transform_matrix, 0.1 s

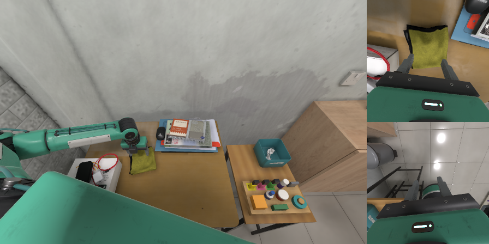R 376 -695 118, 1 1 -100, -89 -46 -1, 50. L 434 356 85, 1 0 -100, 32 -95 0, 74. Base. Head 17 49. Camera 128 22 778, 63 20 -75, 29 -96 0
right matrix: 0.460 -0.888 0.007 0.376 -0.888 -0.460 0.007 -0.695 -0.003 -0.010 -1.000 0.118; gripper: 0.050
left matrix: 0.947 0.321 0.008 0.434 0.321 -0.947 0.004 0.356 0.009 -0.002 -1.000 0.085; gripper: 0.074
base: 0.000 0.000 0.000
head: 0.299 0.850

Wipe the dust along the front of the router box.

right matrix: 0.461 -0.888 0.008 0.376 -0.888 -0.460 0.007 -0.695 -0.002 -0.011 -1.000 0.118
left matrix: 0.947 0.321 0.009 0.434 0.321 -0.947 0.004 0.355 0.010 -0.001 -1.000 0.078
head: 0.297 0.850
